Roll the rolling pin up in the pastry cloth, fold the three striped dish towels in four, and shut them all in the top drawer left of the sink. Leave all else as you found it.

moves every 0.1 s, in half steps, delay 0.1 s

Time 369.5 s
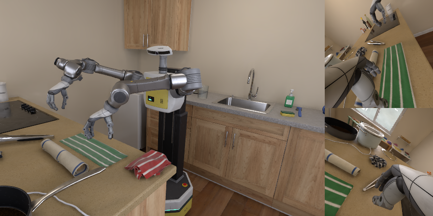C517 R358579509503600496432499427022t515532634i525570635m506569636r488570631e363529617 L431595454502600500599498485074t511494634i525404636m506404635r489403631e536530480

L474516530500526503500
L474514527500526503500
L474516527499524502500
L472518529500522500500
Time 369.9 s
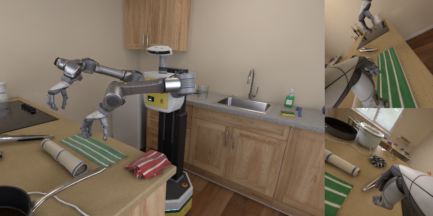C517 R358580509503600496432499427022t515532634i525570635m506569636r488570631e363529617 L425599460500600500594500466074t511494634i525404636m506404635r489403631e529535479

L474522530502520501500
L473526532502520501500e457526507
L475528529500520500500
L479530527500518500500
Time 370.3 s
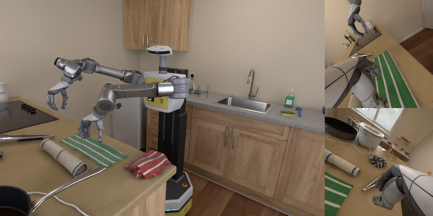C517 R358580509503600496432499427022t515532634i525570635m506569636r488570631e363529617 L419604466500600500588500452074t511494634i525404636m506404635r489403631e521540480

L485530521499518502500
L491528513500516503500
L496524507502512501500
L502524504
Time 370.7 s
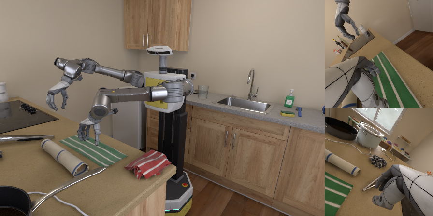C517 R358580509503600496432499427022t515532634i525570635m506569636r488570631e364529617 L415610470499600500580501440074t511494634i525404636m506404635r489403631e515546481

L503520503
L503518503
L502514501
L502508501
